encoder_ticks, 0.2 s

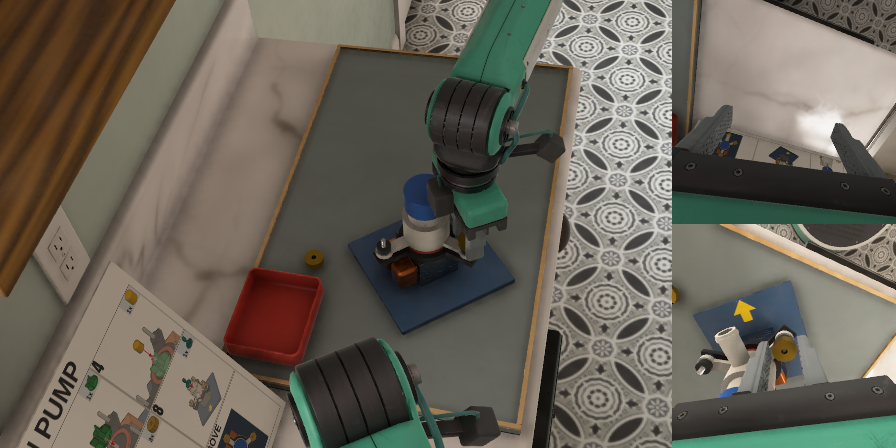R joints 93 48 -95 119 -89 87 -133, 497 -190 112, -1 0 -100, -40 92 0, 30. L joints 90 41 -77 103 -87 103 -117, 573 184 210, 0 0 -100, 0 100 0, 110. Torso joints 694. Base. Camera 495 464 980, 15 -60 -78, -99 -11 -10
3109,2591,966,3398,1033,3034,538,30,3077,2510,1172,3220,1062,3218,715,110,694,0,0,2048

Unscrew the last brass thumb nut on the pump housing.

3108,2592,966,3398,1032,3031,880,30,3077,2511,1172,3221,1061,3218,715,110,694,0,0,2048
